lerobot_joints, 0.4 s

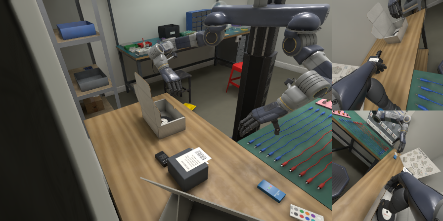R joints 76 76 -84 99 112 -74 -58, 418 -240 154, 2 8 -100, 23 97 8, 29, tips 15 25 124, 21 69 126, 4 68 125, -13 69 121, -28 71 109. L joints 60 60 -66 94 82 -84 -37, 482 217 144, 0 0 -100, -47 88 0, 96, tips 15 16 121, 22 -110 122, 4 -110 123, -13 -111 120, -28 -108 100. Torso joints 541. Base. Camera 1132 356 637, -61 -58 -54, -65 76 -7
{"right_j1.pos": 76.0, "right_j2.pos": 76.3, "right_j3.pos": -84.5, "right_j4.pos": 99.0, "right_j5.pos": 111.9, "right_j6.pos": -73.7, "right_j7.pos": -58.1, "right_grip.pos": 30, "right_thumb_x.pos": 14.9, "right_thumb_y.pos": 25.1, "right_thumb_z.pos": 124.3, "right_index_x.pos": 20.6, "right_index_y.pos": 69.0, "right_index_z.pos": 125.5, "right_middle_x.pos": 3.9, "right_middle_y.pos": 68.3, "right_middle_z.pos": 125.1, "right_ring_x.pos": -12.9, "right_ring_y.pos": 68.7, "right_ring_z.pos": 121.2, "right_little_x.pos": -27.8, "right_little_y.pos": 70.7, "right_little_z.pos": 109.2, "left_j1.pos": 59.8, "left_j2.pos": 60.0, "left_j3.pos": -65.7, "left_j4.pos": 94.3, "left_j5.pos": 82.4, "left_j6.pos": -83.7, "left_j7.pos": -37.1, "left_grip.pos": 100, "left_thumb_x.pos": 15.3, "left_thumb_y.pos": 16.0, "left_thumb_z.pos": 120.6, "left_index_x.pos": 21.5, "left_index_y.pos": -110.3, "left_index_z.pos": 121.9, "left_middle_x.pos": 3.9, "left_middle_y.pos": -110.3, "left_middle_z.pos": 123.1, "left_ring_x.pos": -13.0, "left_ring_y.pos": -110.7, "left_ring_z.pos": 119.8, "left_little_x.pos": -28.1, "left_little_y.pos": -108.3, "left_little_z.pos": 99.6, "t1.pos": 541.1, "forward.pos": 0.0, "left.pos": 0.0, "turn_left.pos": 0.0}

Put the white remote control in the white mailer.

{"right_j1.pos": 76.0, "right_j2.pos": 76.3, "right_j3.pos": -84.5, "right_j4.pos": 99.0, "right_j5.pos": 111.9, "right_j6.pos": -73.7, "right_j7.pos": -58.1, "right_grip.pos": 30, "right_thumb_x.pos": 15.6, "right_thumb_y.pos": 24.4, "right_thumb_z.pos": 124.3, "right_index_x.pos": 20.7, "right_index_y.pos": 69.0, "right_index_z.pos": 125.6, "right_middle_x.pos": 4.0, "right_middle_y.pos": 68.4, "right_middle_z.pos": 124.4, "right_ring_x.pos": -12.8, "right_ring_y.pos": 68.8, "right_ring_z.pos": 121.2, "right_little_x.pos": -27.9, "right_little_y.pos": 70.0, "right_little_z.pos": 109.2, "left_j1.pos": 61.3, "left_j2.pos": 59.0, "left_j3.pos": -65.4, "left_j4.pos": 92.1, "left_j5.pos": 77.6, "left_j6.pos": -80.8, "left_j7.pos": -32.3, "left_grip.pos": 93, "left_thumb_x.pos": 15.2, "left_thumb_y.pos": 5.2, "left_thumb_z.pos": 124.5, "left_index_x.pos": 20.9, "left_index_y.pos": -97.1, "left_index_z.pos": 125.7, "left_middle_x.pos": 3.9, "left_middle_y.pos": -98.2, "left_middle_z.pos": 125.8, "left_ring_x.pos": -13.0, "left_ring_y.pos": -97.7, "left_ring_z.pos": 121.8, "left_little_x.pos": -28.1, "left_little_y.pos": -97.3, "left_little_z.pos": 105.6, "t1.pos": 541.1, "forward.pos": 0.0, "left.pos": 0.0, "turn_left.pos": 0.0}
